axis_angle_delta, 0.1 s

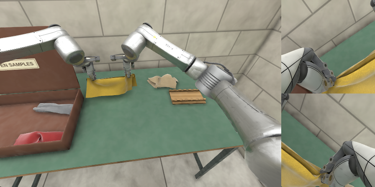R 724 -9 971, 1 0 -100, 99 11 1, 0, tips 16 38 135, 27 50 134, 7 52 136, -11 47 60. L 710 184 971, 1 0 -100, -100 -7 -1, 0, tips 18 -44 133, 27 -50 134, 6 -52 135, -11 -47 60. Base. Camera 135 -9 1374, 72 -9 -69, -12 -99 0

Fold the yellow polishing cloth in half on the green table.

right position: 0.0 0.0 0.1; rotation: -0.60 0.68 0.42 0.1; thumb: 0.4 3.4 -1.5; index: -0.7 -1.3 -0.6; middle: -0.2 -1.6 -0.9; ring: 0.0 0.0 0.0
left position: 0.0 0.0 0.1; rotation: 0.51 0.85 -0.11 0.1; thumb: 0.3 -2.7 -1.3; index: -0.6 1.1 -0.6; middle: -0.1 1.4 -0.8; ring: 0.0 0.0 0.0
base: 0.0 0.0 0.0
